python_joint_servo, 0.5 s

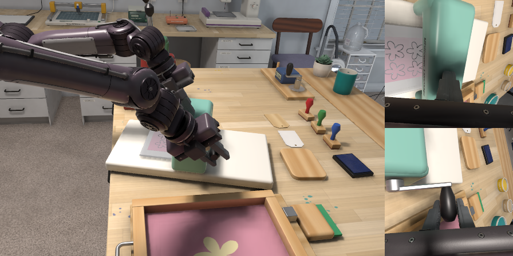R joints 85 12 -118 49 -24 -8 54, 781 -75 1028, 69 18 -70, 72 -24 65, 26. L joints 45 4 -14 57 -34 -63 122, 745 113 1050, 53 -14 -84, 81 -21 55, 0. Torso joints 882. Camera 586 -683 1475, 18 84 -51, 98 -17 6
right.servo_j([1.483, 0.203, -2.058, 0.857, -0.426, -0.140, 0.942])
right.gripper.move(0.026)
left.servo_j([0.794, 0.062, -0.248, 1.002, -0.585, -1.107, 2.126])
left.gripper.move(0.000)
torso.move(0.882)

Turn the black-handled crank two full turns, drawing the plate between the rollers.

right.servo_j([1.346, 0.146, -2.132, 0.772, -0.305, -0.172, 0.954])
right.gripper.move(0.019)
left.servo_j([0.787, 0.062, -0.247, 0.990, -0.589, -1.109, 2.126])
left.gripper.move(0.005)
torso.move(0.881)
